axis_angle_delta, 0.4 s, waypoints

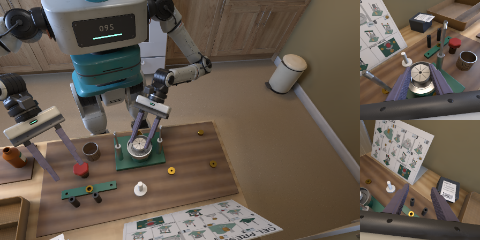R 516 -236 254, 74 24 -63, 31 -95 0, 59. L 451 -4 137, 53 -59 -62, -74 -67 0, 49. Base. Camera 840 -124 860, -48 35 -81, 44 89 12

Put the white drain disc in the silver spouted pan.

left position: 0.0 0.0 -2.0; gripper: 4.5
base: 0.0 0.0 0.0
